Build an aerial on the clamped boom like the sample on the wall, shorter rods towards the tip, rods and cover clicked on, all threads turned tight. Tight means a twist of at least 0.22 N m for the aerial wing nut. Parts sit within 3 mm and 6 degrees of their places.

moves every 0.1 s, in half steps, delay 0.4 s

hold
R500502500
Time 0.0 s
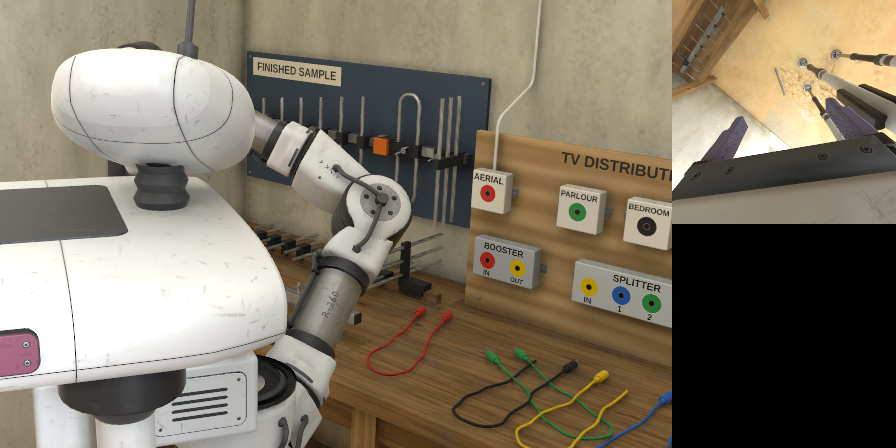C516 R438586546500600500534500406110e515571528

hold
Re506494503
Re508488505
Re510484505
Re510484505
Re512482505
Re512480505
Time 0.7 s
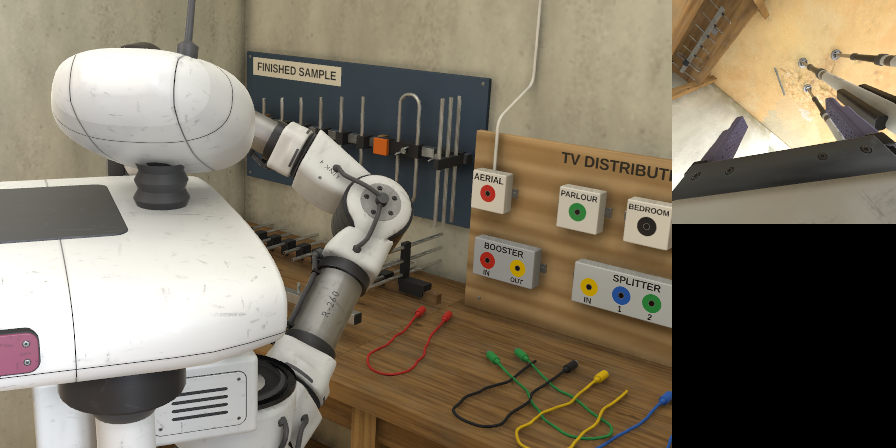C516 R438586546500600500534500406110e516570528

Re514478505
Re513478507
Re513476507
Re514476505
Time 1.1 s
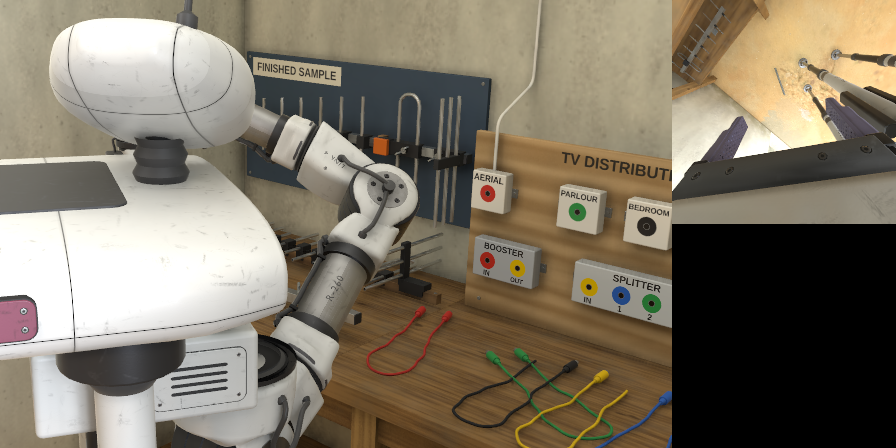C516 R438586546500600500534500406110e518566529

R500500498e512476505
R500500498e512476505
Re512476505
Re510478505
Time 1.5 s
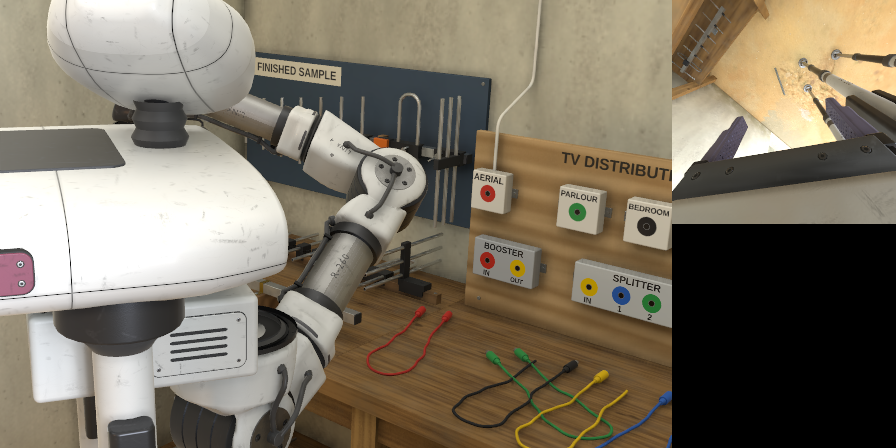C516 R438586546500600500534500406110e521561531

Re508482505
R500498500e506484503
Re506486503
hold
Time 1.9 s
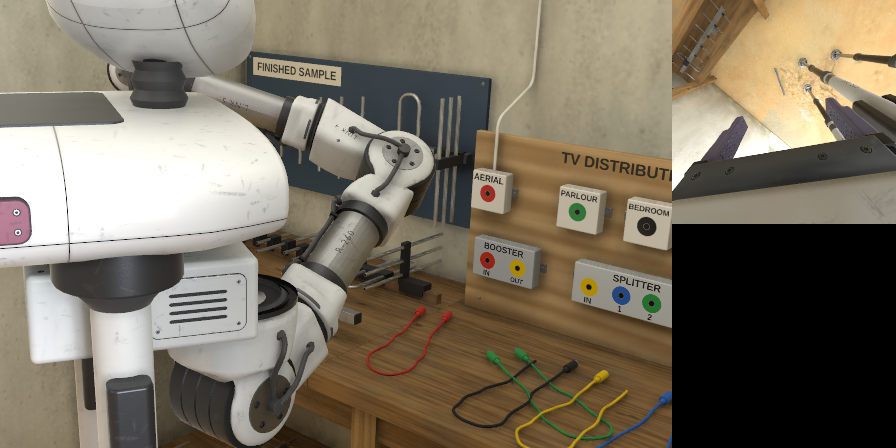C516 R438586546500600500534500406110e523556532

Re504492502
hold
R500498500
hold
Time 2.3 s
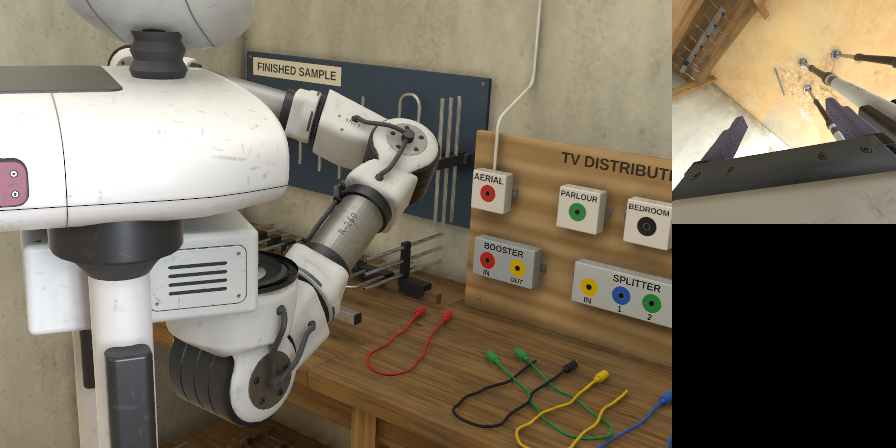C516 R438586546500600500534500406110e524553533

hold
hold
hold
B500502501
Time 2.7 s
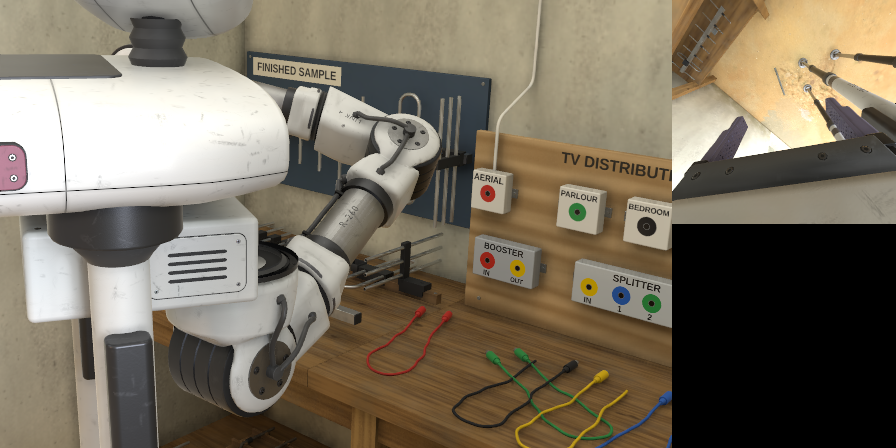C516 R438586546500600500534500406110e524553533

B501505502
B502509504
B503512505
B503515507
B504518508
B505521510
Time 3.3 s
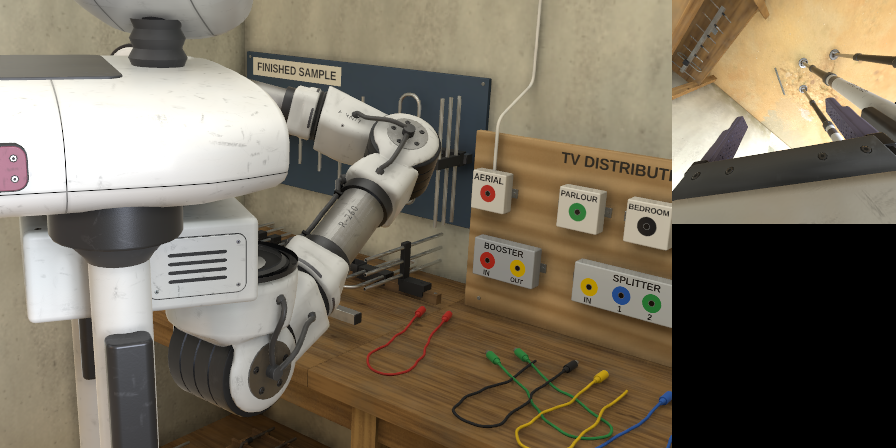C516 R438586547500600500534500406110e523552535

B505523511
B505526512
B506529513
B507532514
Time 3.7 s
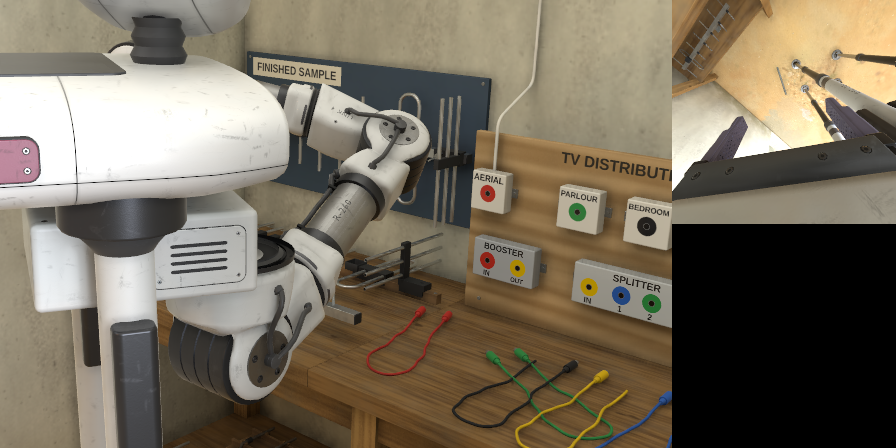C516 R435586554500600500536500407110e520552545

B507534515
B508536516
B508538518
B508539519
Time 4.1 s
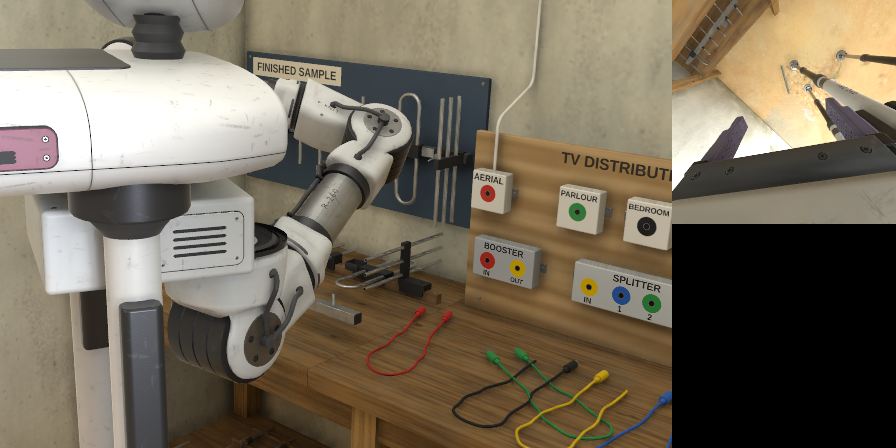C516 R429586566500600500540500408110e514552561

B508541519
B509543519
B509544520
B509545520
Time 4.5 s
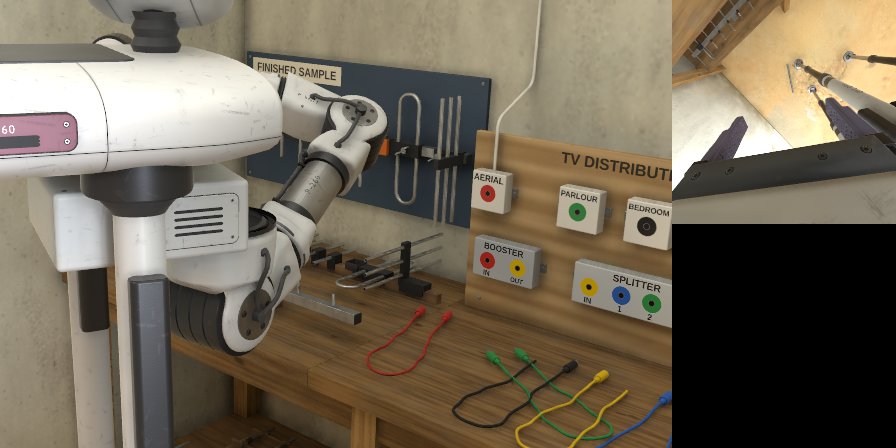C516 R420586582500600500544500410110e505552582

B509546521
B510546521
B510546521
B510547521
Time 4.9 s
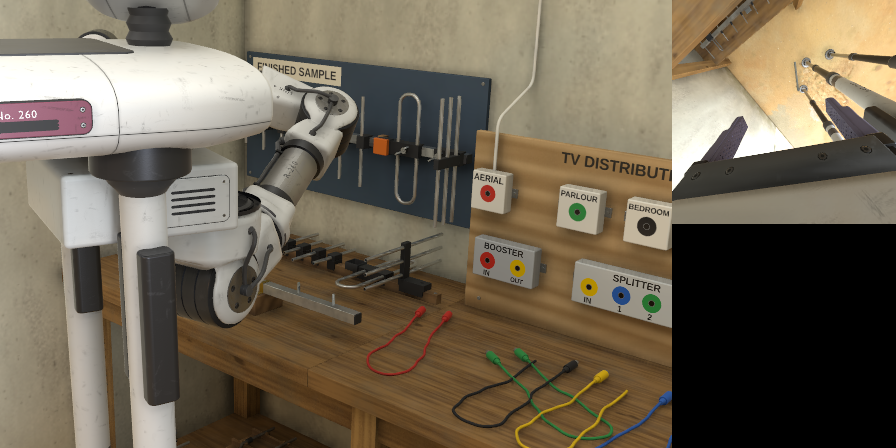C516 R409586600500600500549500413110e494552605

B509547521
B509546521
B509545521
B509545521
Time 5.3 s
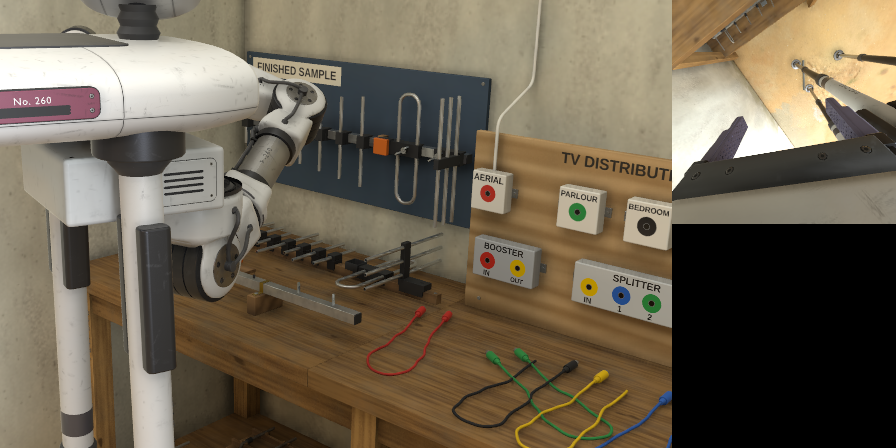C516 R396586619500600500554500416110e481552629

B509544520
B509542519
B509540518
B508539518
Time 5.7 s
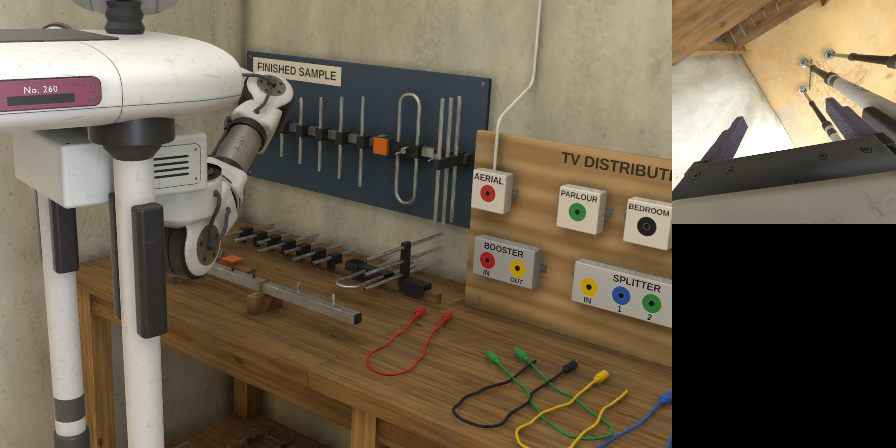C516 R382586637500600500560500420110e466552652

B508538517
B507536516
B507533515
B506530514
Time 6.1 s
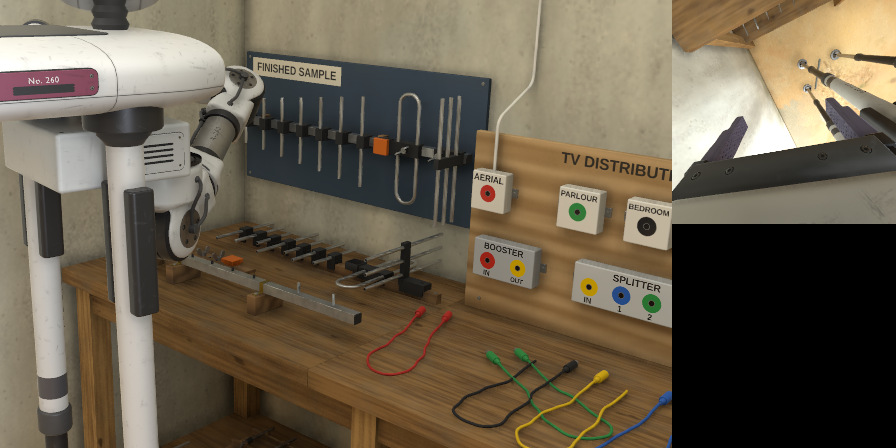C516 R369586652500600500564500423110e452552672

B506528513
B506525512
B505522510
B504520509
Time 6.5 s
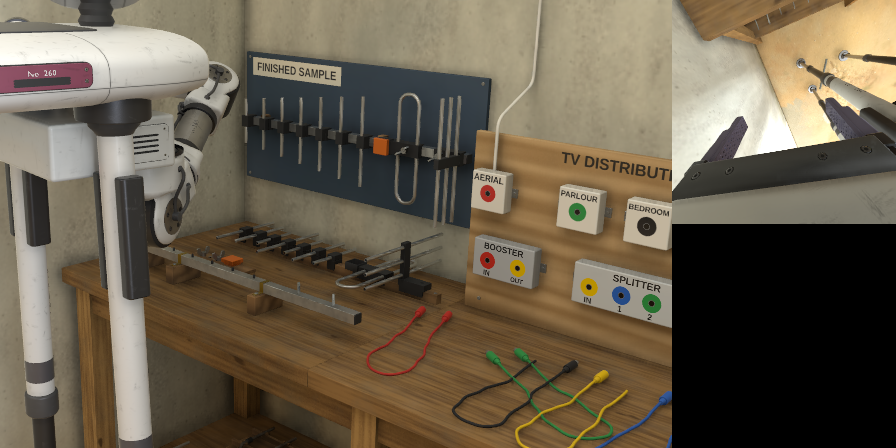C516 R356586665500600500568500426110e439552687

B503517508
B503514506
B503510504
B502507503
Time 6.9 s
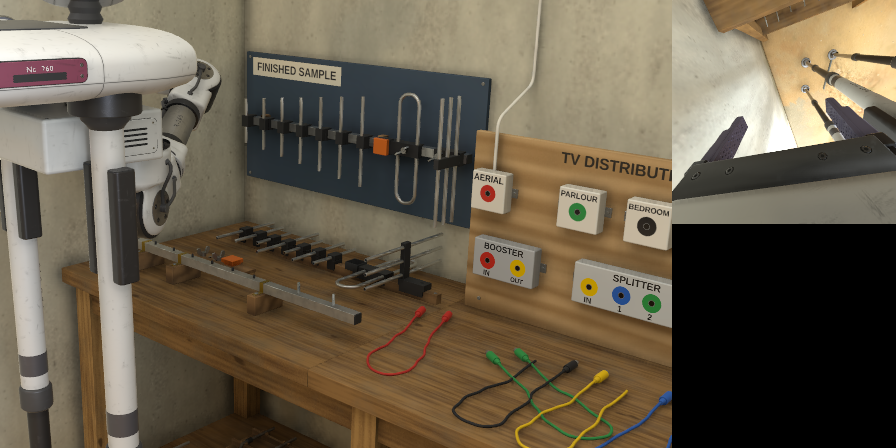C516 R348586673500600500570500429110e430552698

B501504502
hold
hold
hold
